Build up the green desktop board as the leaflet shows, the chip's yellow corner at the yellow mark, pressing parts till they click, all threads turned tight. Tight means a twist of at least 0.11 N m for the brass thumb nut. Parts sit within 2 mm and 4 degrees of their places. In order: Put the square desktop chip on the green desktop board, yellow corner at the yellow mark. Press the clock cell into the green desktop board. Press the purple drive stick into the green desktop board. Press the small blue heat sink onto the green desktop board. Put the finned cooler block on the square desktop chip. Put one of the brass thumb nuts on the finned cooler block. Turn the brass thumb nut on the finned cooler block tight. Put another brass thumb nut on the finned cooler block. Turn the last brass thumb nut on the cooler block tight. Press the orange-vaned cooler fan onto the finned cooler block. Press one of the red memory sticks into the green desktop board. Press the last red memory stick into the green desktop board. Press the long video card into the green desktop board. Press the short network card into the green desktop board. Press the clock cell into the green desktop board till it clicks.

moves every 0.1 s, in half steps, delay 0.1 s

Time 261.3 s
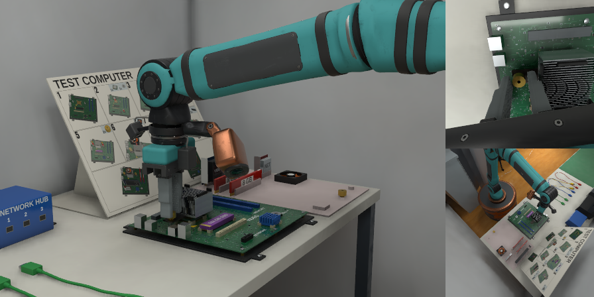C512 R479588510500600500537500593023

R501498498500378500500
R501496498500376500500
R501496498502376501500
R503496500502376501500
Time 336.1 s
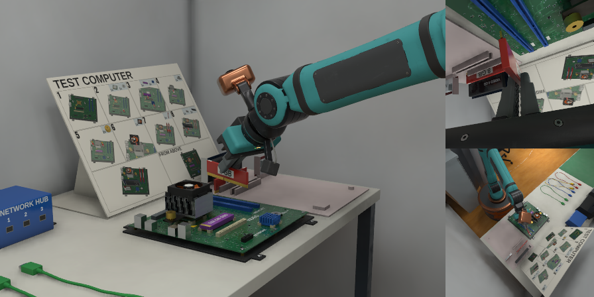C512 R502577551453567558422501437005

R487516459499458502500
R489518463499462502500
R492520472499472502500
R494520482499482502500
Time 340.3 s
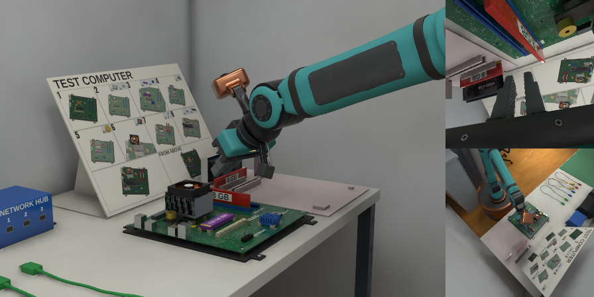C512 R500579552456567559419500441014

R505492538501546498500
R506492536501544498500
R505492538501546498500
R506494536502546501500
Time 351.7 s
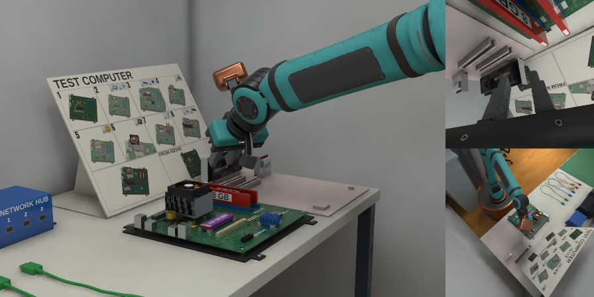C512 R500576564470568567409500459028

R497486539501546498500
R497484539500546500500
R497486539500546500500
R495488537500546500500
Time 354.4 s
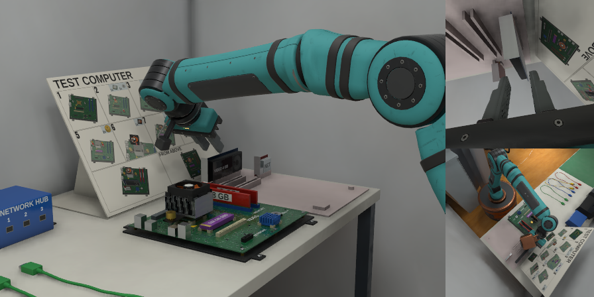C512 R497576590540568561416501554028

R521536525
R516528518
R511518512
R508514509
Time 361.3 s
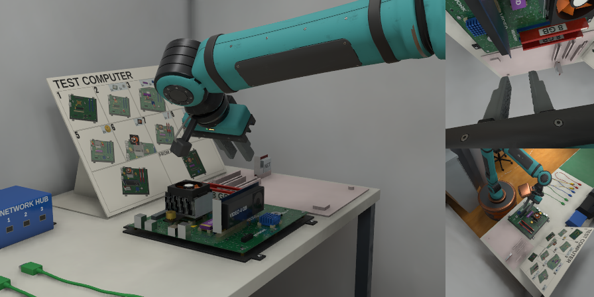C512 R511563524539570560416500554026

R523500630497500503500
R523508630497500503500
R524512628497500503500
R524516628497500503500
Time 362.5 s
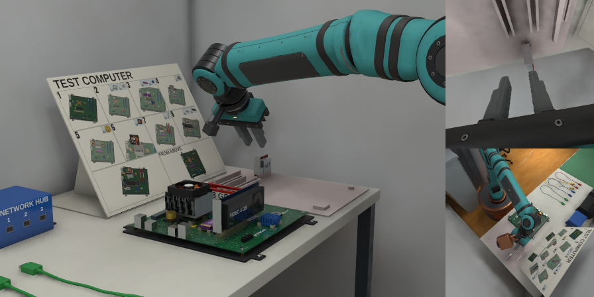C512 R521573592536576554416501555026

R508516543
R505508519502498501500
hold
hold
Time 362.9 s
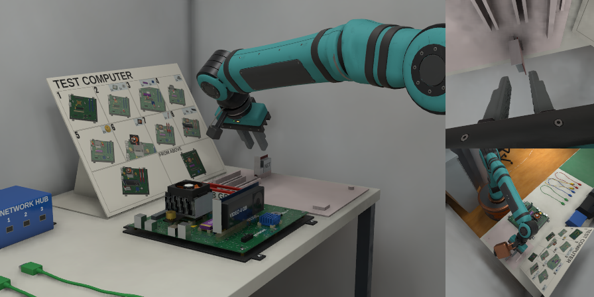C512 R523577600535577554416501554026

hold
R501498498
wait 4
R508508506
R511520515499502502500
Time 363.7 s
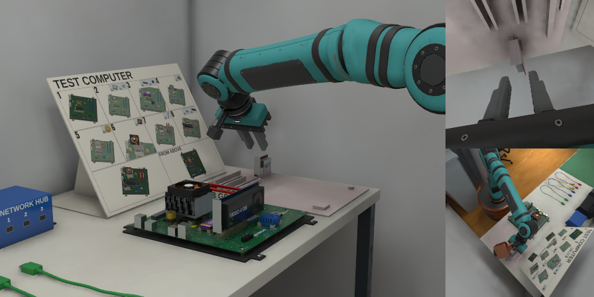C512 R523577600535576554416500554026

R518534525
R520540527
R518536522
R514528517
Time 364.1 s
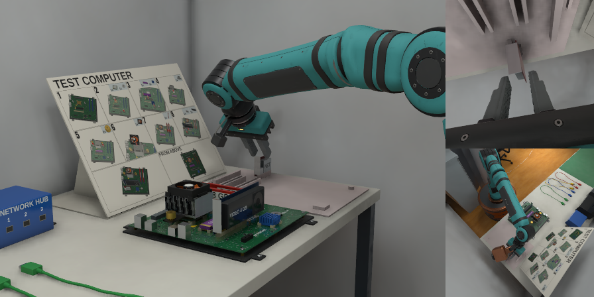C512 R525583605535577553416500555026

R511522512
R509516508
R505510504
hold
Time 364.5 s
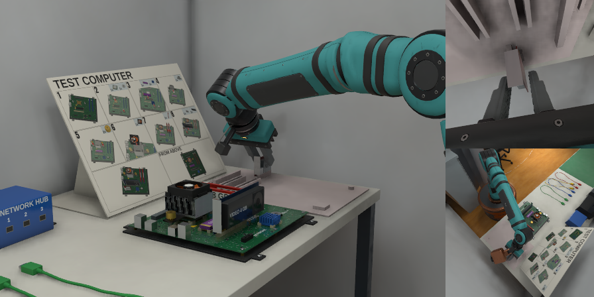C512 R527588607535577553416500555026

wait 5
R500496497
hold
hold
hold
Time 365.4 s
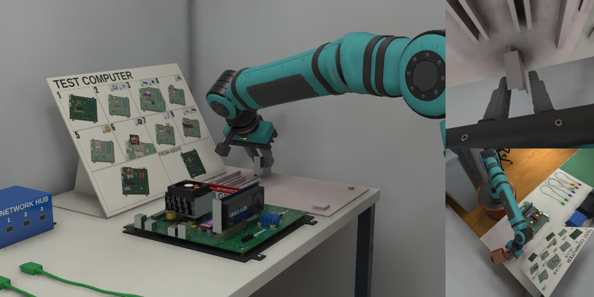C512 R527588607535577553416500555026

R503496500500500500474
hold
hold
R501498498
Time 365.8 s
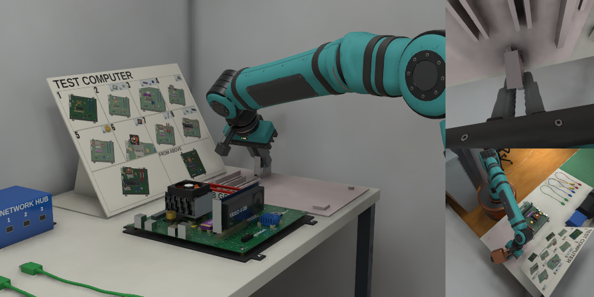C512 R527588607535577553416500555013

R501494498
R501478498
R501458498
R499436494
R499424486
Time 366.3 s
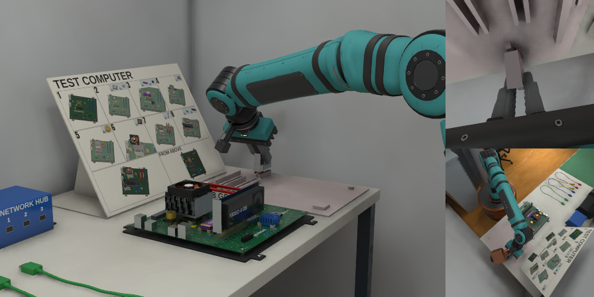C512 R527585607535577553416500555012

R496420461
R495422431
R491430404
R491438389
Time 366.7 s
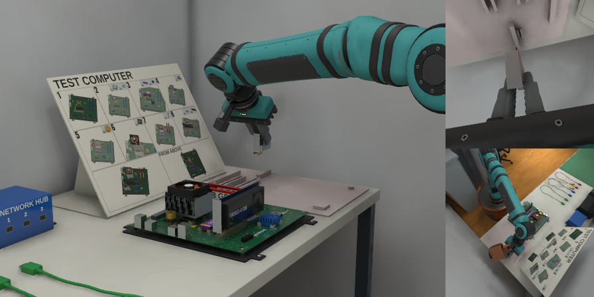C512 R526572601535577554416500555012

R487450380
R488456376
R486464375
R488468373
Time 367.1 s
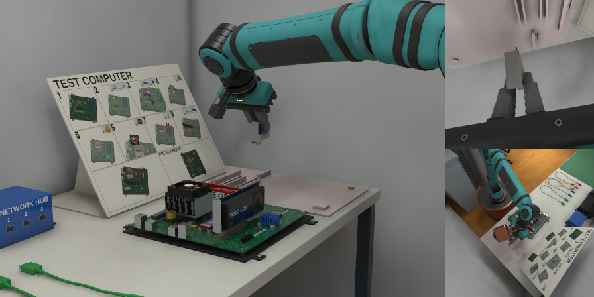C512 R524562580535577554416500555012

R488474373
R487478371
R487482371
R487488371
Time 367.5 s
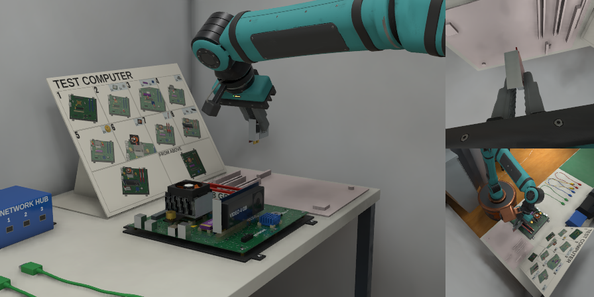C512 R521557558535577554416500555012

R487494371
R487500371
R487506371
R486512372
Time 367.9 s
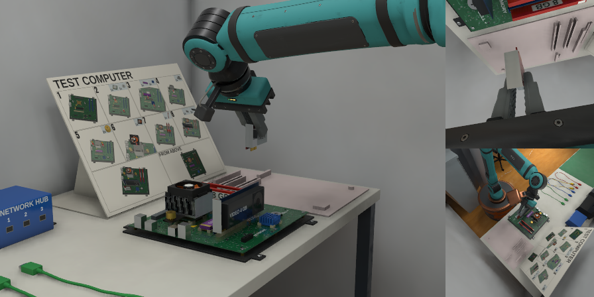C512 R519556534535576554416500555012

R486524375
R487538378
R490556386
R491572397
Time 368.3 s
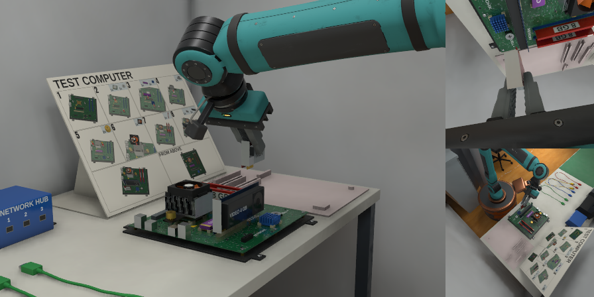C512 R516560511535576554416500555012

R494582422
R496586448
R499572473
R500552487
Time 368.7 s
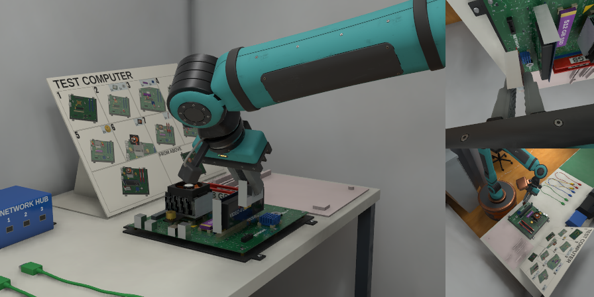C512 R515574496535577554416500555012

R501526496
hold
hold
hold
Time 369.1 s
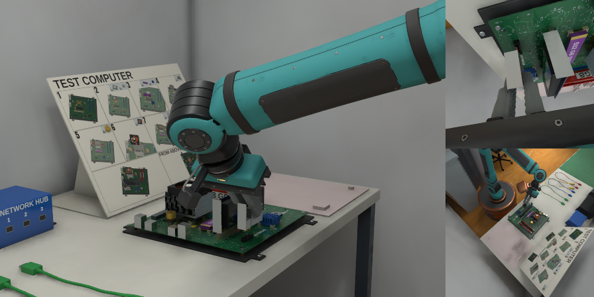C512 R515581495535577553416500555012

R503508500500498500500
R503518500
R503524500
R503520500
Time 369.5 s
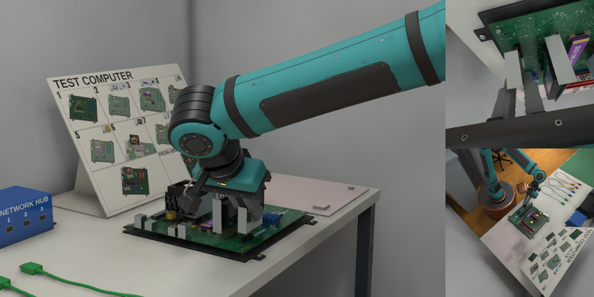C512 R515583495535577554416500554012

R504516501
R504514501
R504516501
R504514501
R503508500
R503502500
R503498500
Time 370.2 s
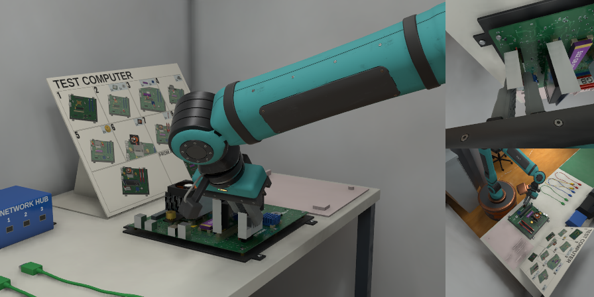C512 R515585495535577554416500554012

R501492498
hold
hold
R503492497500500503510
hold
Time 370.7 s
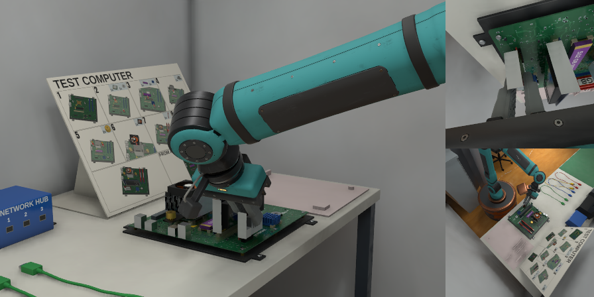C512 R515585495535577554416500554016

R504494498500500500500
R503498500
R502496501
R501478498
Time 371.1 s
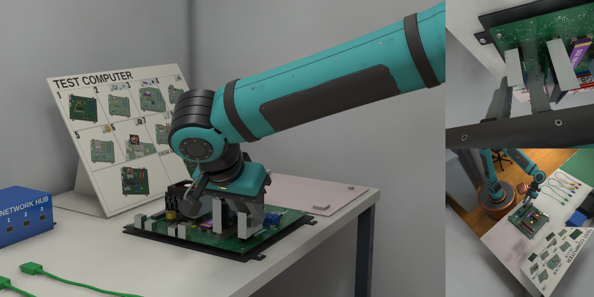C512 R515584495535577554416500554022

R504460498
R507448495502498501500
R512446492502494501500
R529446477504486498500
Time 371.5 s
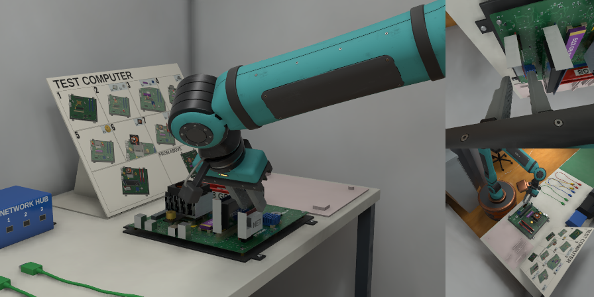C512 R515578495534577554416500554022

R549446463505474497500
R568448449509466495500
R577450441511460496500
R579456438511458496500
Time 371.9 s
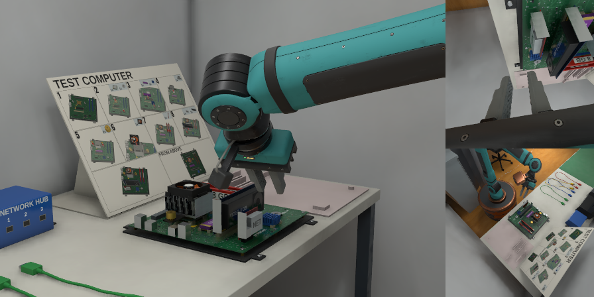C512 R524569488527574562408500539022

R578462437510458498522
R571470442510460498500
R562478450508466499500
R545488464507476501500
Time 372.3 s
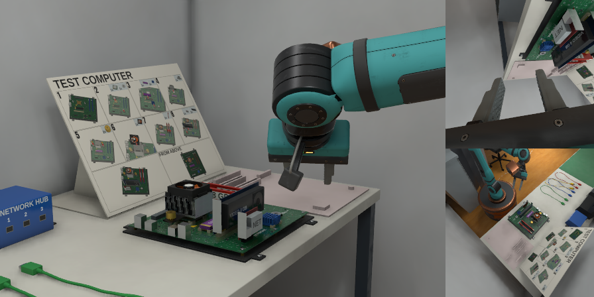C512 R537562477511569572401501514044

R528496476504486501500
R513500487503492500500
hold
hold
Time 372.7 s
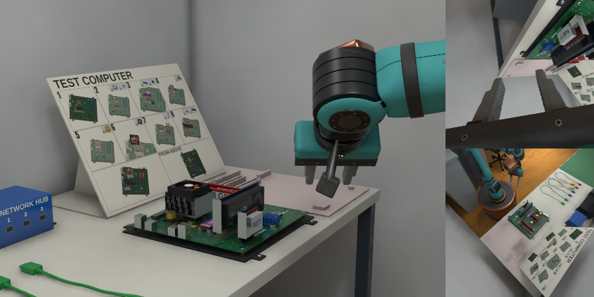C512 R542562473504567574400500505044

hold
R497502510499494502500
R494506523499486502500
R490514544500474500500
R487518557500466500500
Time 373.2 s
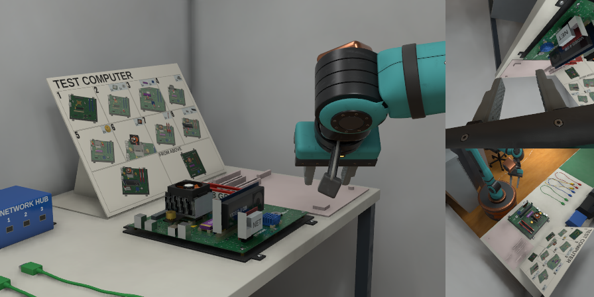C512 R541562475501567574400500501044

R485524565500458500500
R484526570499456502460
R483526571499454502460
R483526574499454502461
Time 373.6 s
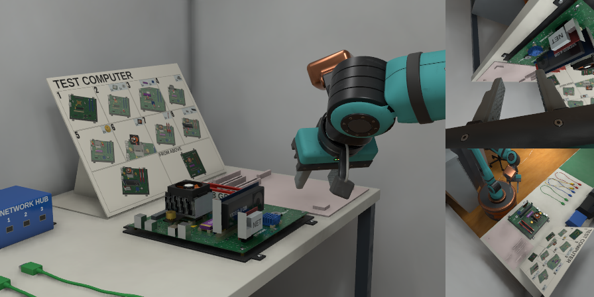C512 R538567486484568572402500478039

R483526574500454500500
R484526573500454500500
R487524567500456500500
R488522562502460501500
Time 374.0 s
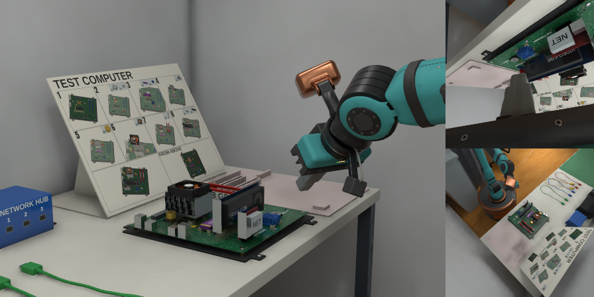C512 R535572500465569563413500451000

R489522558502462501500
R489522558502464501500
R489522558500464500500
R488524555500466500500
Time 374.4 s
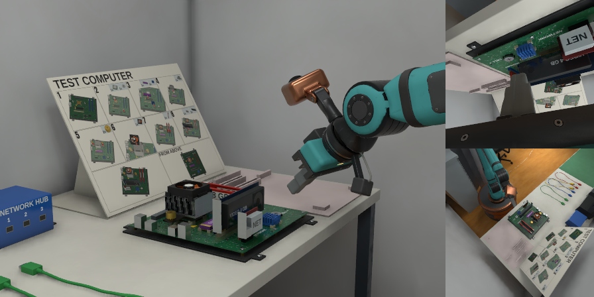C512 R532577511451569552427500431000

R491524549500468500500
R492520538500474500500
R495514525502482501500
hold
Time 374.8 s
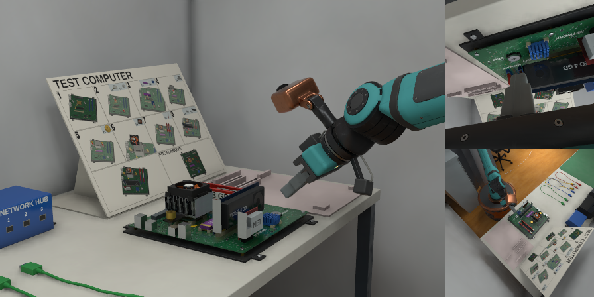C512 R531581520442570541442500418000

hold
hold
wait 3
R501500498
hold
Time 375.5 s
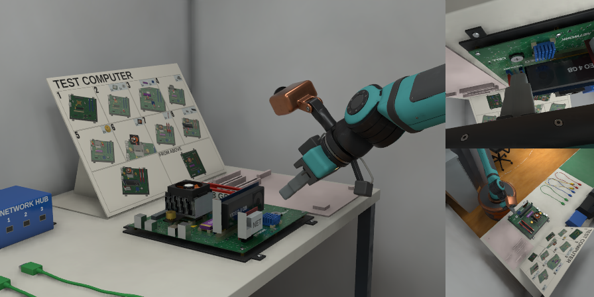C512 R530582522440569540445500416000

hold
hold
R492510504
R484522510498498499500
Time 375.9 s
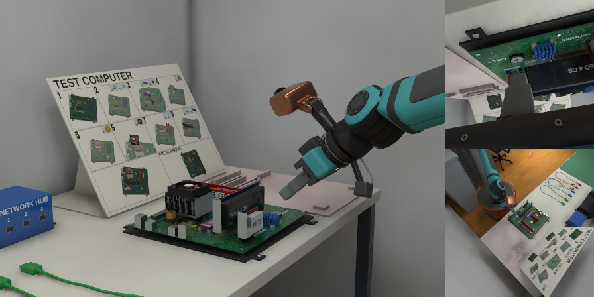C512 R530583522440569540445500416000

R479532513
R480530512
R486524507
R492520504
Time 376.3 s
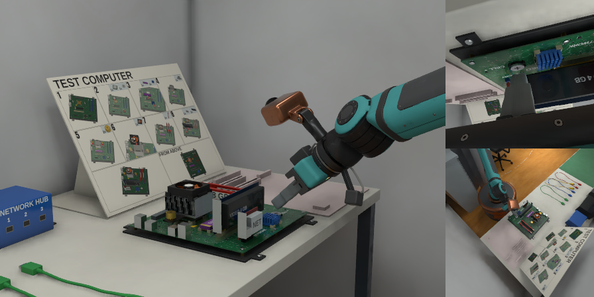C512 R526588524440570539446500416000

R496516502
R497516500
R497518500
R497522500
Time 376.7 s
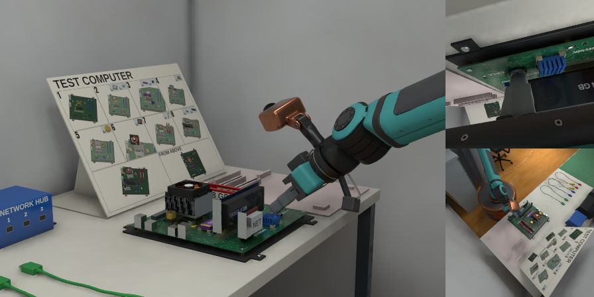C512 R526591525439569539446500416000

hold
hold
hold
R501510498
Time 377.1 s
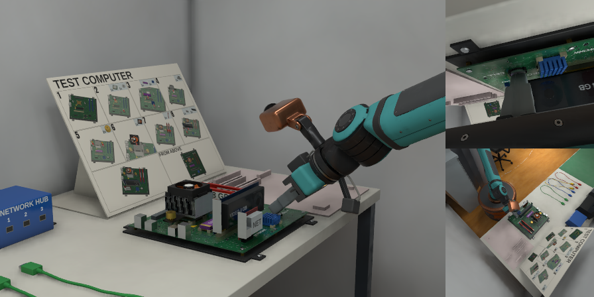C512 R526591525439569540446500416000

R504498495
R509480492
R517462486
R536444475
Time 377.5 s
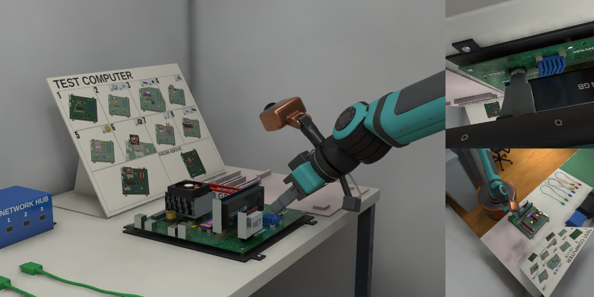C512 R526589524440570539446500416000

R553436464500500500540
R566434458500500500540
R571432455500500500540
R568434455500500500524
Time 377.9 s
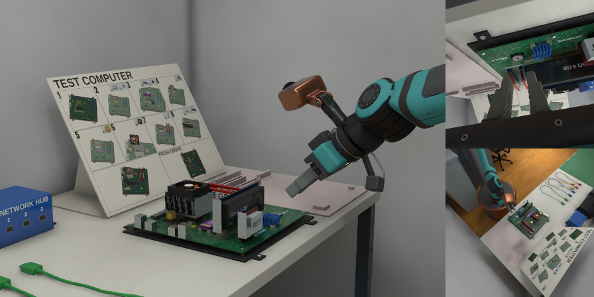C512 R536578518439570539446500416031

R563438458
R549452465
R535466477
R519482487
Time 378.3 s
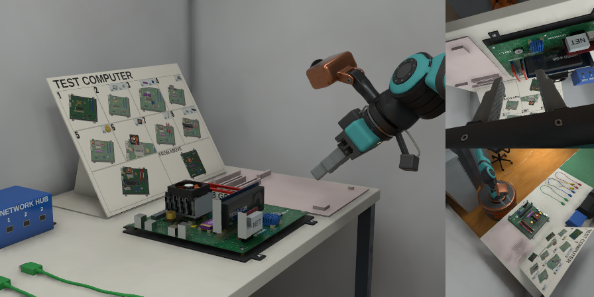C512 R546569511439569539446500416045

hold
hold
hold
hold
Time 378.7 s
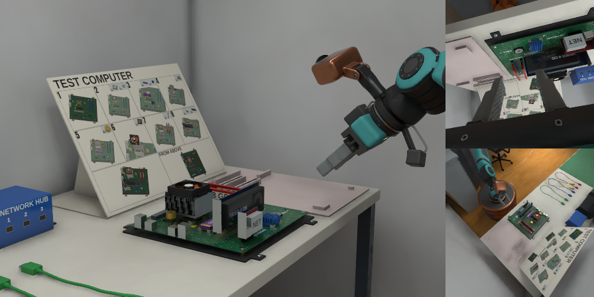C512 R548567510439570539446500416045

hold
hold
hold
hold
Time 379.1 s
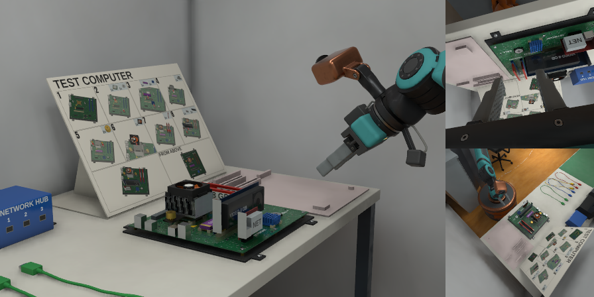C512 R548567510440570539446500416045

hold
hold
hold
hold
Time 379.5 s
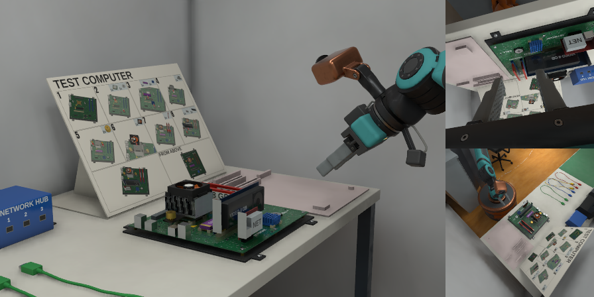C512 R548567510440570539446500416045

done
